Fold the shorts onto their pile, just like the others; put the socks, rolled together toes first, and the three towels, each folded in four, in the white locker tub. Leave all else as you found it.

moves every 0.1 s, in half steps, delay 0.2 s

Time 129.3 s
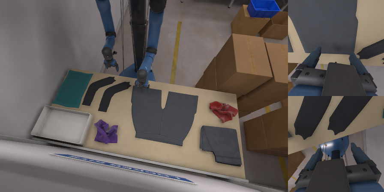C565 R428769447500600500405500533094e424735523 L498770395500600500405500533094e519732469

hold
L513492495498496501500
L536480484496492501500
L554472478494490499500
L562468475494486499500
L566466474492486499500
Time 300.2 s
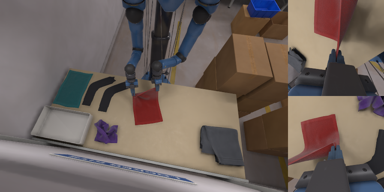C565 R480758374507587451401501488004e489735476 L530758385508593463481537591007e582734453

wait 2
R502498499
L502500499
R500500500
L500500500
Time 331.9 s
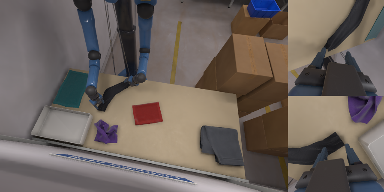C565 R407778359500600492439493421059e402719444 L466773411447580528421442519065e504735473

R494500499502464503500 L504494489523472507500
R494500499501464504500 L506494488522474506500
R497502500500464503497 L506494488521472507500
R497504500501464502497 L505492486522472508500
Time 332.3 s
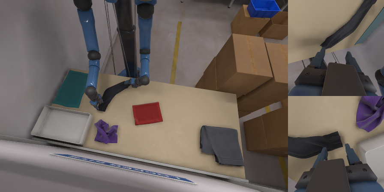C565 R406778359500600493464493407059e402718443 L467772408436571529424436491068e505735471

R494502499501464502500 L505492486525472509500
R494502499500464500500 L505494486523472507500
R494504499500464500500 L505496486522474508503
R494504499500464500500 L505494486522474508500
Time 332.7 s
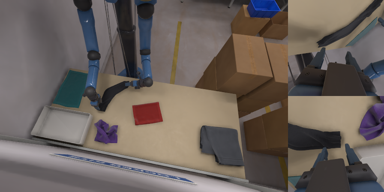C565 R405779359500600493492493401056e401718443 L468770405426562527432436464068e505735469

R494504499500464500500 L505494486523472507500
R493506501500464500500 L506494488522472506500
R493506501500464500500 L507494487521474507500
R494506499500466500500 L506494485522474508500
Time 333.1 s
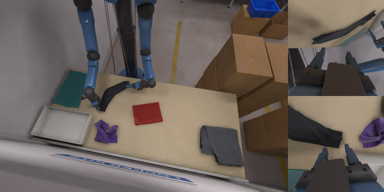C565 R403780359502600494520494402056e400717442 L469769402418554520446441440068e506735469

R494506499500466500497 L506494485521474507504
R493506498500466500497 L505496486521474507500
R493506498500468500500 L505494486521474507500
R494508499500468500500 L506494485521476507500
